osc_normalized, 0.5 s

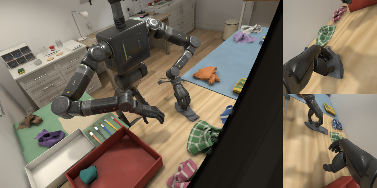R 375 -191 918, 4 4 -100, 58 82 5, 59, tips 15 10 124, 21 84 125, 4 84 125, -13 85 122, -27 87 110. L 370 62 829, 15 -7 -99, -89 43 -17, 26, tips 15 -27 124, 21 -67 125, 4 -67 125, -13 -68 122, -28 -70 109. Base. Camera 843 -561 1619, -63 44 -64, 68 72 -17

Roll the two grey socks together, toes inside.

[-0.004, 0.001, 0.002, 0.000, 0.000, 0.000, -0.23, 0.000, 0.000, 0.000, 0.000, 0.000, 0.000, 0.000, 0.000, 0.000, 0.000, 0.000, 0.000, 0.000, 0.000, 0.000, 0.016, -0.007, -0.027, -0.040, -0.074, 0.008, 0.94, 0.006, -0.093, -0.023, 0.000, 0.048, -0.013, 0.000, 0.023, -0.006, 0.000, 0.039, 0.001, -0.001, 0.038, 0.000, 0.000, 0.000, 0.000]
